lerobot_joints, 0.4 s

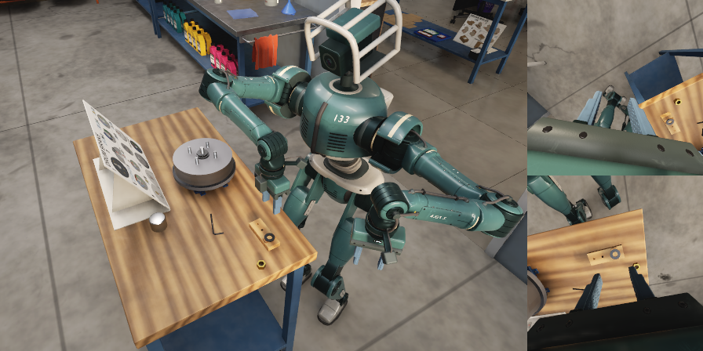R joints 113 7 -100 93 -67 82 96, 395 44 181, -1 0 -100, 24 97 0, 48. L joints 95 75 -75 112 99 -108 69, 383 359 207, 0 -1 -100, 50 -87 0, 46. Torso joints 382. Base. Camera 933 547 947, -53 -53 -67, -71 70 1
{"right_j1.pos": 112.6, "right_j2.pos": 7.3, "right_j3.pos": -100.3, "right_j4.pos": 93.0, "right_j5.pos": -67.4, "right_j6.pos": 82.3, "right_j7.pos": 95.9, "right_grip.pos": 44, "left_j1.pos": 94.7, "left_j2.pos": 74.7, "left_j3.pos": -74.8, "left_j4.pos": 111.9, "left_j5.pos": 99.2, "left_j6.pos": -107.7, "left_j7.pos": 68.9, "left_grip.pos": 42, "t1.pos": 381.8, "forward.pos": 0.0, "left.pos": 0.0, "turn_left.pos": 0.0}

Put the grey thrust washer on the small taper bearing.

{"right_j1.pos": 106.2, "right_j2.pos": 6.5, "right_j3.pos": -106.0, "right_j4.pos": 95.2, "right_j5.pos": -74.4, "right_j6.pos": 75.1, "right_j7.pos": 98.3, "right_grip.pos": 44, "left_j1.pos": 94.7, "left_j2.pos": 74.7, "left_j3.pos": -74.8, "left_j4.pos": 111.9, "left_j5.pos": 99.2, "left_j6.pos": -107.7, "left_j7.pos": 68.9, "left_grip.pos": 42, "t1.pos": 381.9, "forward.pos": 0.0, "left.pos": 0.0, "turn_left.pos": 0.0}
